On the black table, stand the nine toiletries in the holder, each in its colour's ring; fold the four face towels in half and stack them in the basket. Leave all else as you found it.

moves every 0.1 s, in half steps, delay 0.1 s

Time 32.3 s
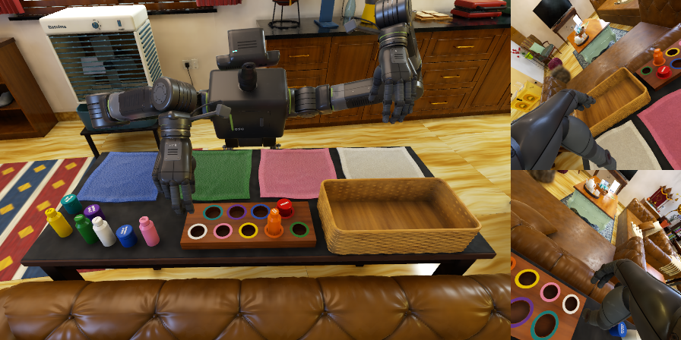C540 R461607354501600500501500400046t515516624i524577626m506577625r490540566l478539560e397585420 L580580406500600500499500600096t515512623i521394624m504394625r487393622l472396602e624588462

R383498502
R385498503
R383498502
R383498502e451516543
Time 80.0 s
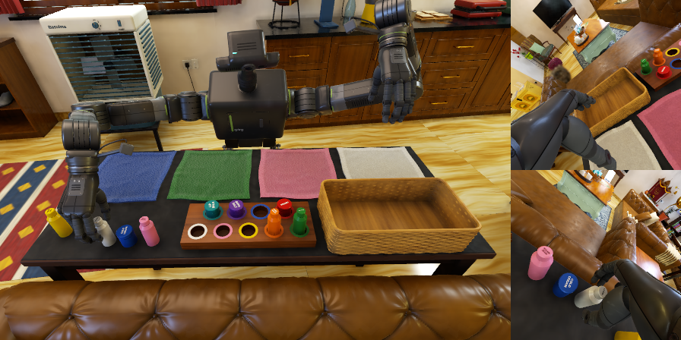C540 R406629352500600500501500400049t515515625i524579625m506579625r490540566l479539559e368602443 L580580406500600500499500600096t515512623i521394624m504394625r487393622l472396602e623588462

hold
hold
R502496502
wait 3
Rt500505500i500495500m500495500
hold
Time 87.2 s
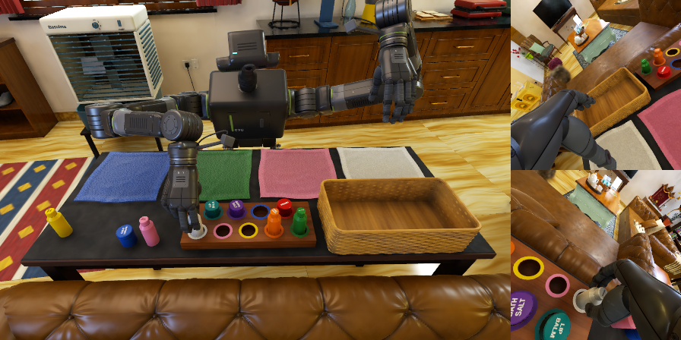C540 R464625353500600500501500400024t515526624i524565625m506566625r490543556l478542551e396591418 L580580406500600500499500600096t515512623i521394624m504394625r487393622l472396602e623588462

R498506502
R498498502
hold
hold
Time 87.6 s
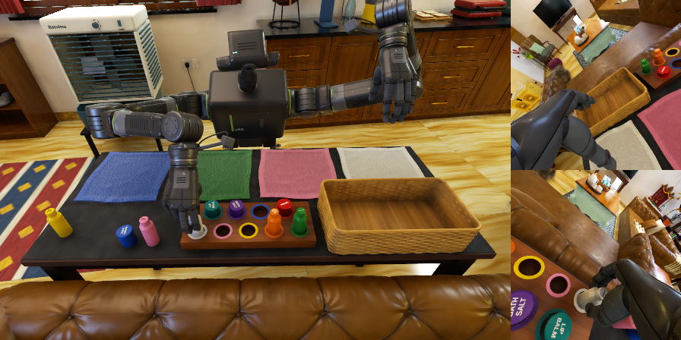C540 R464626354500600500501500400024t514526624i524564625m506566625r490543556l478542551e396592418 L580580406500600500499500600096t515512623i521394624m504394625r487393622l472396602e623588462

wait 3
Rt500510498i500495499m500495499
Rt500504500i500498500m500498500
Rt500499500i500501500m500501500
Rt500499500
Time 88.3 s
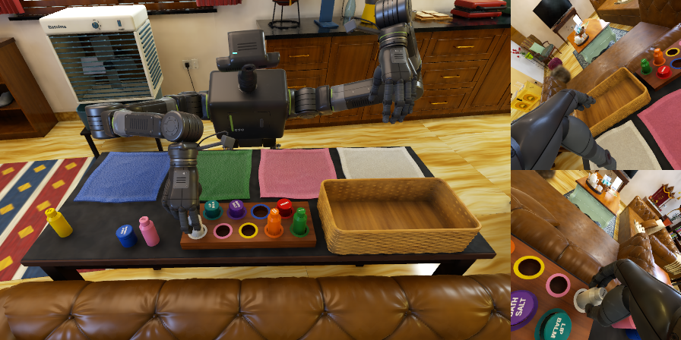C540 R464626354500600500501500400027t514524624i524565625m506567625r490543556l478542551e396592418 L580580406500600500499500600096t515512623i521394624m504394625r487393622l472396602e623588462

Rt500499500i500502500m500502500
Rt500498500i500503500m500502500
Rt500494500i500508500m500506500r500499501l500499501
Rt501491500i500510500m500509500r500497503
Rt501494500r500498506l500499504
Rl500499503
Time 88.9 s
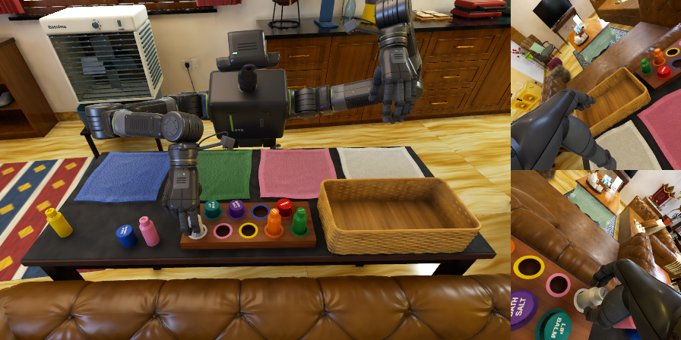C540 R464626354500600500501500400040t514518624i524574625m506574625r490541557l478541551e396592418 L580580406500600500499500600096t515512623i521394624m504394625r487393622l472396602e623588462

Rr500500503l501499506
Rr500500502
Ri500501500r500500502l501499504
Rr500500502l500500502
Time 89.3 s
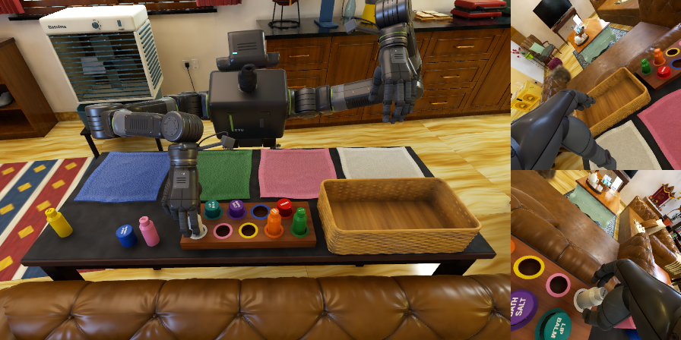C540 R464626354500600500501500400047t515515624i524577625m506577625r490540563l479539558e396592418 L580580406500600500499500600096t515512623i521394624m504394625r487393622l472396602e623588462

Rr500500502l500500501
Rr500500502
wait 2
R498486502
R500474502
R500456502
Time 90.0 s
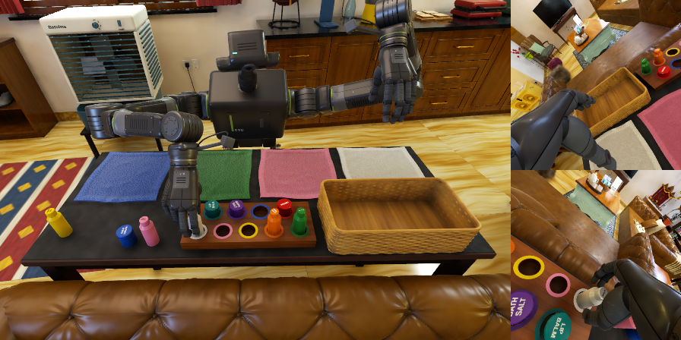C540 R464625353500600500501500400047t515515624i524578625m506577625r490540566l479539559e396592418 L580580406500600500499500600096t515512623i521394624m504394625r487393622l472396602e623588462

R498446502
R484434500
R468432501t500499500i499501500m501502500
R434448499500504500500
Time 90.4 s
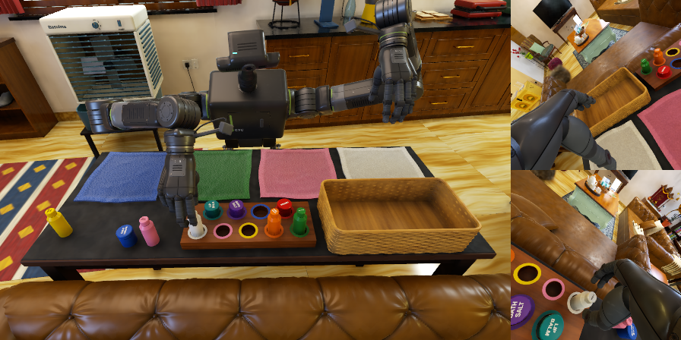C540 R463616353500600500501500400047t515515624i524578625m506577625r490540566l479539559e397588418 L580580406500600500499500600096t515512623i521394624m504394625r487393622l472396602e623588462

R404470498500508498500t500498500i500502500m500502500
R384490498500514500500
R382496498500516500500t500498500i500502500m500502500
R384498498500518500500
